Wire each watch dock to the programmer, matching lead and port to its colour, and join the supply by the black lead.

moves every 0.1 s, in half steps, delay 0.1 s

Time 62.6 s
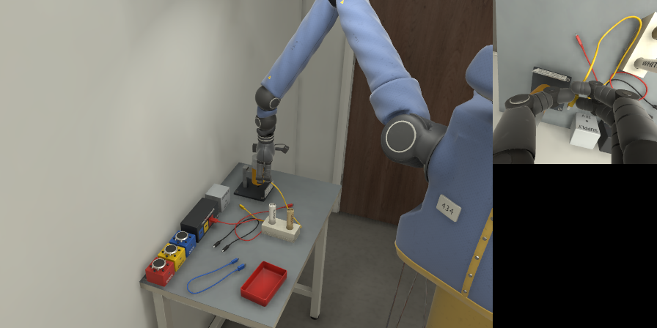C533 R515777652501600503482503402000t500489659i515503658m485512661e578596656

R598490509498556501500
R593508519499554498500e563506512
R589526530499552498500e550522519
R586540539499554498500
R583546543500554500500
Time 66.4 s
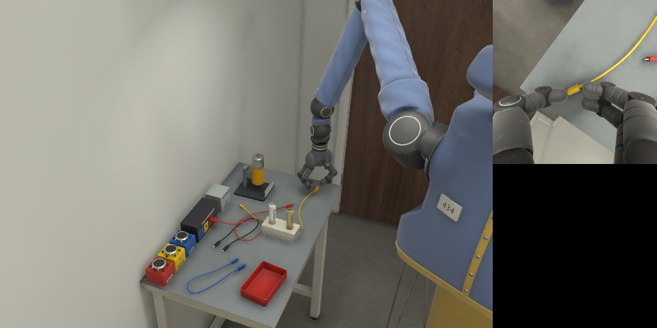C533 R568798671501600500404501473022t500477658i515521660m485522660e603607666

hold
hold
hold
hold
R500496496
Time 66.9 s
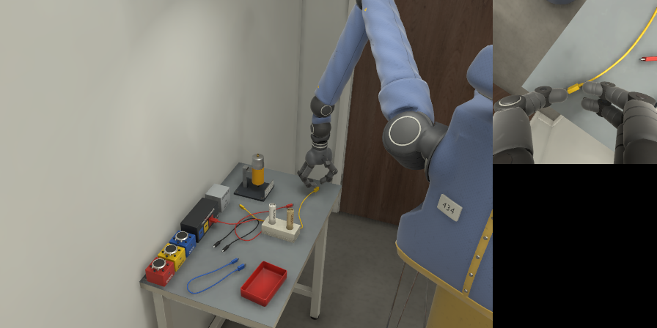C533 R568798671501600500404501473022t500477658i515521660m485522660e603606666

hold
hold
R473500476499520498500t500502500i500498500m500498500
R446500455501540497500t500503499i500499500m500498499
R425502439500554496500t500502500m500498500e461536515
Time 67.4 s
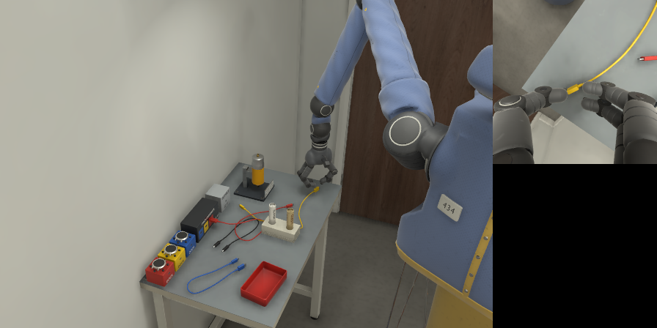C533 R566798669502600500402502479021t500477658i515521660m485522660e602607666

R415504430500562496500t500502500i500499500m500499500e455544517
R411504427499564496500t500504499i500497499m500497499e450548515
R414504428499564496500t500500501i500500501m500499500e448550514
R418502433499562496500t500499501e449552513
R421502436499560496500t500498501i500501501m500501501e451552513
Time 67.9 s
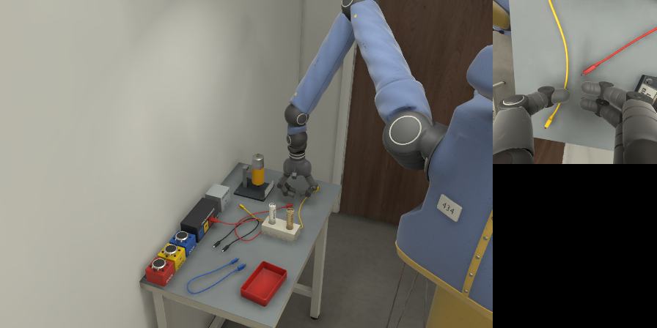C533 R547799654505600498404505528015t500481658i515519659m485519660e592616669

R434502446497550497500
R451500457497538499500
R474498478498520501500
hold
R502498499500500500500
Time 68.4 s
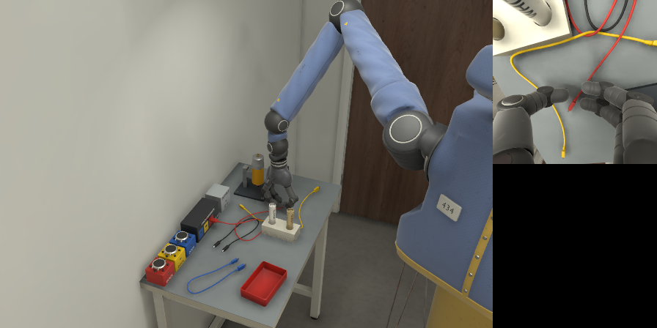C533 R530800639507600494427509568017t500479659i515519660m485519660e584625671

R502498499
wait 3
R502498499
hold
R500498500
hold
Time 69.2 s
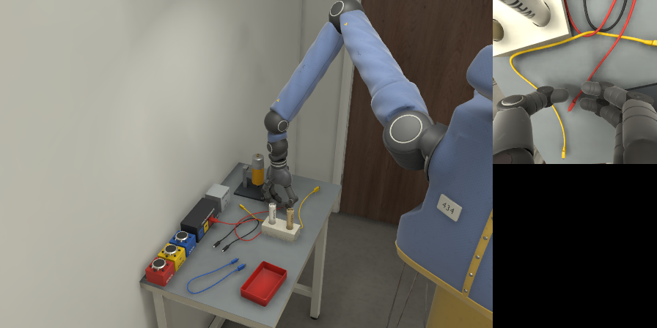C533 R530800640507600494427509568017t500479659i515519660m485519660e584625671

hold
R501498497
R508502505
R522508519500504500500
R532510526501506502500
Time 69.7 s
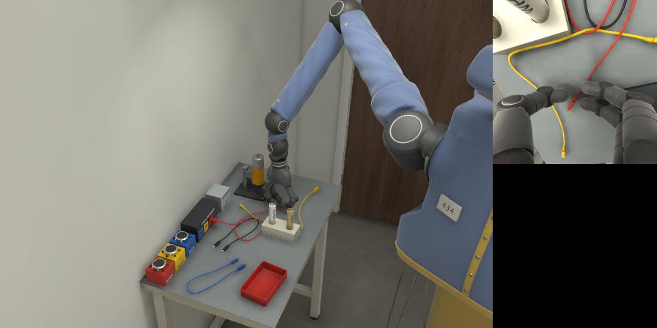C533 R530800640507600494427509568017t500479659i515519660m485519660e584625671

R532510526501504502500
R522512517500502500500
R509520507500502500500
R501520502
R497512508
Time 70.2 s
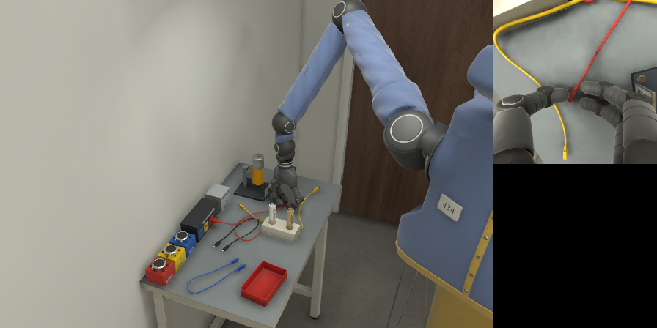C533 R536806646506600494430509571017t500479659i515519660m485519660e586625672

R494500511
R494496513
R496496512
R495498510e497512503
R494498511
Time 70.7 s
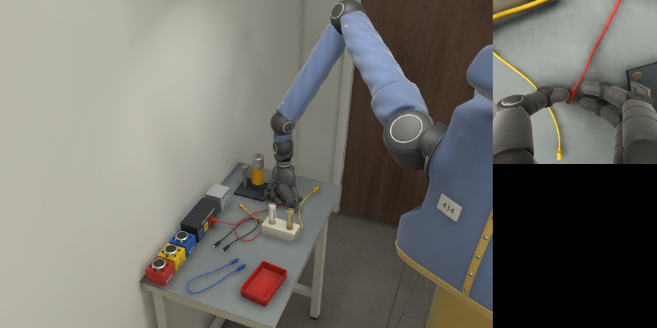C533 R535806650506600494430509571018t500479659i515519660m485519660e585626672

R495500508499500498500
R498500505
R498500501499500498500
hold
hold
R504500494496500495500t500504501i500496500m500495500
